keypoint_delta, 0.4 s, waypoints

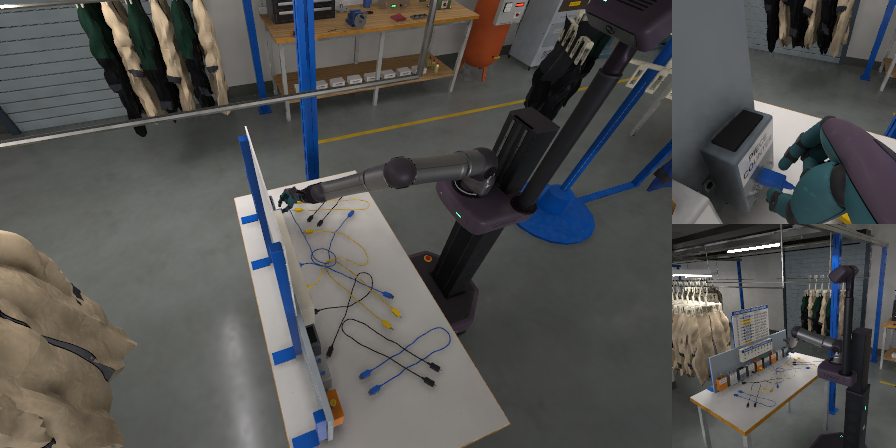R -219 1016 953, -55 81 -19, -43 -8 90, 10, tips 16 31 123, 15 68 126, 6 44 64, -10 41 57, -22 40 52. Base. Camera 1087, 1 76 65, 100 -1 0

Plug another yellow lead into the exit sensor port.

R544440461562498442531499426t499497501i500498499m500499506r500499506l501499507 B499500500
